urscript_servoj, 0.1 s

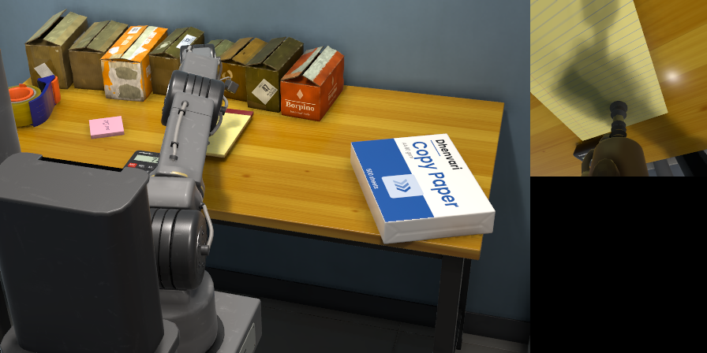R joints -11 72 18 38 -18 71 34, 698 189 19, 0 0 -100, -21 -98 0, 0. Torso joints 392. Base. Camera -871 -466 1001, 80 26 -54, 30 -95 -3
servoj([-0.1874, 1.2653, 0.3071, 0.6621, -0.3108, 1.2479, 0.5997])
rq_move(255)
set_torso([0.392])
set_base([0.000, 0.000, 0.0000])

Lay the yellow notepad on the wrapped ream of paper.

servoj([-0.1429, 1.1319, 0.3111, 0.8196, -0.3004, 1.2274, 0.5935])
